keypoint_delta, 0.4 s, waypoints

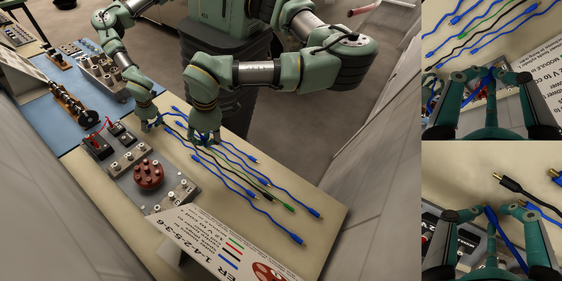R -263 681 592, -9 99 9, 74 12 -66, 35, tips 0 -25 146, 22 13 146, -22 13 146. L -7 491 365, 1 100 0, 77 0 -64, 10, tips 0 10 145, 13 -8 145, -12 -7 145. Base. Camera 1535, 1 80 60, 100 -2 0

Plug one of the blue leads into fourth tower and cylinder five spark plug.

R501501500509501490490497507t500508500i494496500m505497500 L500500500503499497496499502t500487493i469509479m532513476 B500500500
